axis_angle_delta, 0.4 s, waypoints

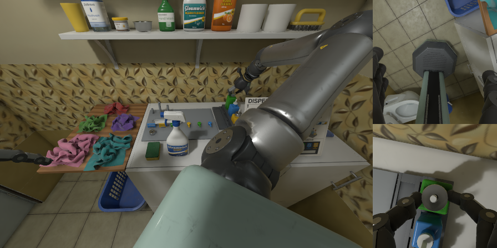R 187 -873 1006, 36 -35 -86, -68 -73 1, 29, tips 0 -25 145, 23 93 137, 0 22 146, -23 93 137. L 484 29 1132, 0 0 -100, 0 -100 0, 126, tips 0 76 145, 23 -74 147, 0 -74 147, -23 -74 147. Base. Head -61 42. Camera 93 -76 1409, 36 -64 -68, -87 -49 0

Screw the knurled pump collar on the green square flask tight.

right position: 0.2 0.1 -0.2; rotation: 0.00 0.01 -1.00 31.4; gripper: 1.5; thumb: 0.0 0.9 -0.2; index: 0.0 -1.1 0.6; middle: 0.0 -1.1 -0.3; ring: 0.0 -0.3 0.2
left position: 0.0 0.0 0.0; rotation: -0.80 -0.59 0.10 0.1
base: 0.0 0.0 0.0
